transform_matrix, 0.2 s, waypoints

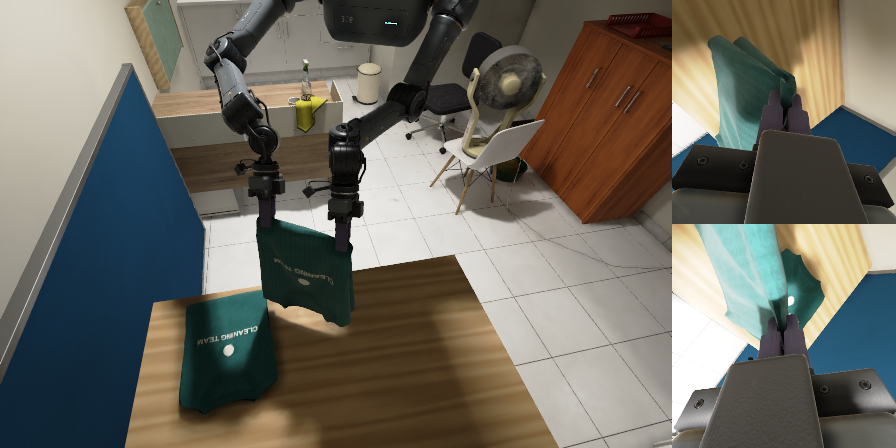R 667 -148 1206, 52 11 -85, 85 -12 51, 7. L 694 60 1204, 52 11 -85, 85 -14 51, 9. Base. Camera 1181 156 1838, -65 -15 -75, -24 97 1
right matrix: 0.048 0.851 0.523 0.667 0.986 -0.124 0.111 -0.148 0.159 0.510 -0.845 1.206; gripper: 0.007
left matrix: 0.063 0.851 0.522 0.694 0.984 -0.141 0.110 0.060 0.167 0.507 -0.846 1.204; gripper: 0.009
base: 0.000 0.000 0.000

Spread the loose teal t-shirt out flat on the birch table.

right matrix: -0.008 0.842 0.539 0.677 0.990 -0.071 0.125 -0.163 0.144 0.535 -0.833 1.208; gripper: 0.005
left matrix: 0.009 0.847 0.532 0.691 0.990 -0.083 0.116 0.047 0.143 0.525 -0.839 1.206; gripper: 0.005
base: 0.000 0.000 0.001
